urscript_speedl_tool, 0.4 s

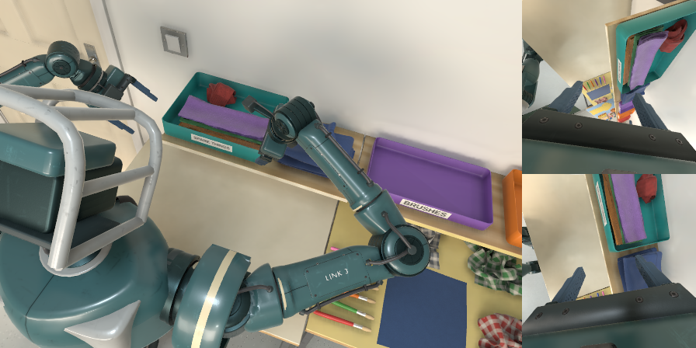R 60 663 596, -18 87 46, 31 -40 86, 90. L -260 676 687, 63 77 6, 53 -49 69, 91. Base. Camera 1167, 5 80 60, 100 -7 0

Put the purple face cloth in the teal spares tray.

speedl(in_tool([-0.038, -0.096, -0.080, -0.10, -0.11, -0.03]), a=5) # right
rq_move(0) # right
speedl(in_tool([-0.033, -0.117, -0.064, 0.08, 0.27, 0.45]), a=5) # left
rq_move(0) # left
set_base([0.000, 0.000, 0.000])
